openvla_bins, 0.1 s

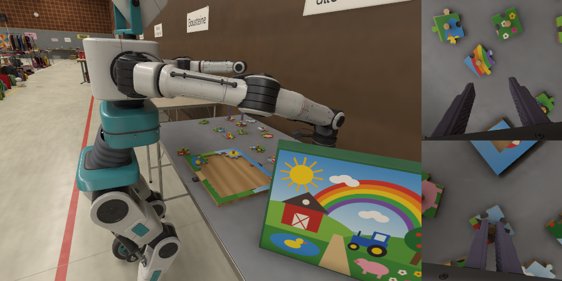R 353 168 736, -4 91 40, 39 -36 85, 12. L 135 -126 1124, -4 91 40, 100 7 -6, 58. Base. Camera 458, 4 -92 -40

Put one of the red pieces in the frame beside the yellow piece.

126 118 126 128 130 129 0 128 128 128 128 128 128 117 128 128 128
